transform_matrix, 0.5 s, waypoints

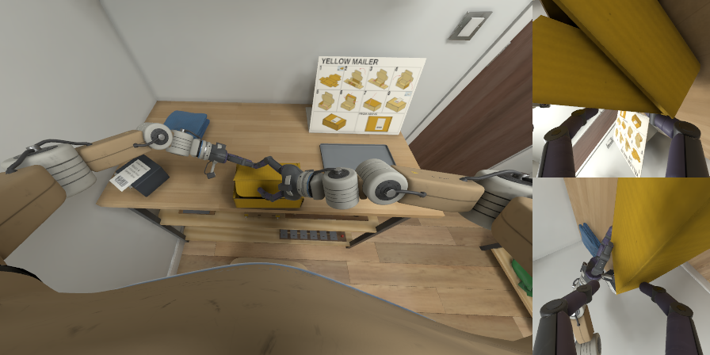R 362 49 156, 36 76 -54, -65 -21 -73, 57, tips 0 -40 146, 0 34 147. L 463 91 94, 11 -88 -47, 64 42 -64, 64, tips 0 39 146, 0 -41 146. Base. Head 5 57. Camera 88 7 601, 53 5 -84, 8 -100 0
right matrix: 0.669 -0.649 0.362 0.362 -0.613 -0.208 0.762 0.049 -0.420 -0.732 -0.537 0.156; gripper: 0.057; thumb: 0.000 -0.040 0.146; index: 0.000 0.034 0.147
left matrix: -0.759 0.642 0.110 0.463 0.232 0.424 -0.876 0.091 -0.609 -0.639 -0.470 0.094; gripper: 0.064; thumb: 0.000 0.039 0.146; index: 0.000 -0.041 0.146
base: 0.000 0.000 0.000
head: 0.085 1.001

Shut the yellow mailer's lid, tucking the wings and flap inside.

right matrix: 0.671 -0.645 0.365 0.374 -0.613 -0.206 0.763 0.051 -0.417 -0.736 -0.534 0.154; gripper: 0.060; index: 0.000 0.037 0.147
left matrix: -0.742 0.662 0.106 0.462 0.244 0.414 -0.877 0.092 -0.625 -0.624 -0.468 0.094; gripper: 0.061; thumb: 0.000 0.037 0.145; index: 0.000 -0.042 0.147
